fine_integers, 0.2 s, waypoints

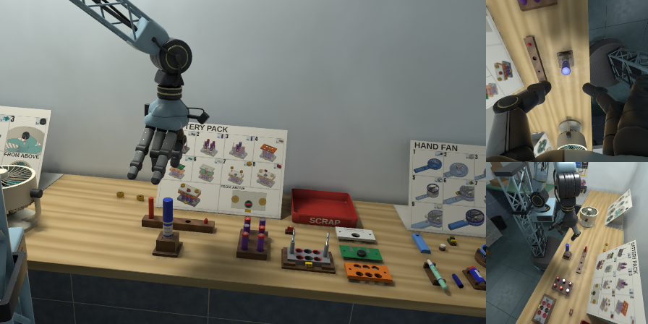R 312 -440 257, -1 3 -100, -84 55 2, 59, tips 0 -42 176, 30 123 159, 0 40 178, -30 123 159. Camera -703 -319 654, 89 -29 -35, -28 -96 6
31230,-44028,25690,-14876,27583,395,5905,0,-4210,17563,3034,12252,15900,0,4025,17820,-3034,12279,15876

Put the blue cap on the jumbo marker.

done
